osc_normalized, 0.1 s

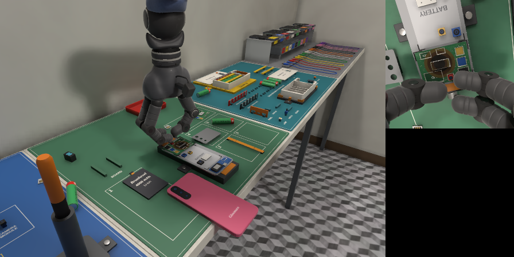R 737 55 36, 0 -1 -100, -17 99 -1, 5, tips 0 -15 158, 15 13 160, -15 13 159. Base. Camera 246 230 349, 79 -38 -49, -43 -90 1

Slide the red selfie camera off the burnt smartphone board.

[0.001, 0.003, -0.019, 0.001, 0.000, -0.006, 0.93, 0.000, 0.000, 0.000, 0.000, 0.000, 0.000, 0.000, 0.000, 0.000, 0.000, 0.000, 0.000]
